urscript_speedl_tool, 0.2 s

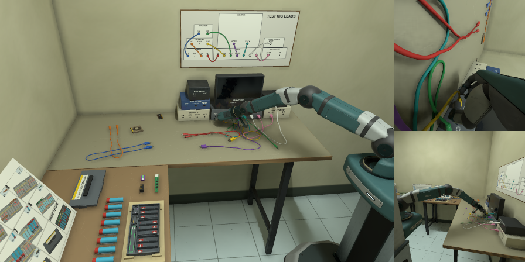R 175 791 1474, 4 61 79, -100 9 -2, 9, tips 18 30 106, 18 64 108, 6 43 74. Base. Camera 1633, 1 51 86, 100 -2 0

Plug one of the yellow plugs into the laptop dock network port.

speedl(in_tool([0.000, 0.000, 0.000, 0.00, 0.00, 0.00]), a=5)
rq_move(251)
set_thumb([-0.004, 0.024, 0.001])
set_index([-0.003, -0.025, 0.000])
set_middle([0.000, 0.001, 0.006])
set_base([0.000, 0.000, 0.00])
